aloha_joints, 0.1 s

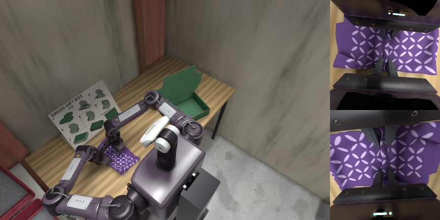R joints 89 14 -114 82 -66 2 67, 489 -50 796, 0 0 -100, 100 2 0, 14. L joints 78 31 -100 89 -54 2 57, 489 32 798, 1 -38 -93, -100 -3 0, 15. Torso joints 707. Base. Camera -177 302 2073, 40 -50 -77, -77 -64 1
[1.356, 0.543, -1.752, 1.547, -0.944, 0.029, 1.001, 0.13, 1.554, 0.252, -1.991, 1.428, -1.145, 0.043, 1.164, 0.12, 0.707, 0.000, 0.000, 0.000]

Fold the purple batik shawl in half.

[1.348, 0.546, -1.756, 1.549, -0.937, 0.025, 0.998, 0.07, 1.549, 0.250, -1.994, 1.423, -1.141, 0.042, 1.161, 0.06, 0.706, 0.000, 0.000, 0.000]
